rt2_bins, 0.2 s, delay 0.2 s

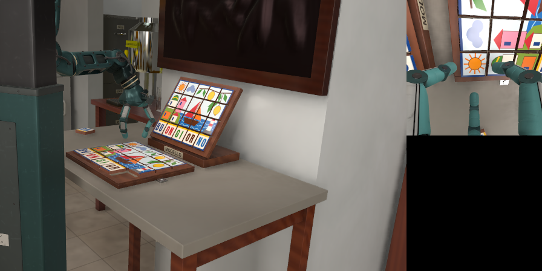R 279 -156 858, -13 0 -99, -43 90 6, 69, tips 0 -43 152, 37 21 152, -38 22 153. Base. Camera -957 -653 1195, 95 19 -24, 21 -97 6

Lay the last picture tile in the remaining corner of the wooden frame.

0 145 159 129 130 122 155 127 128 128 128 128 128 128 128 128 128 128 128 128
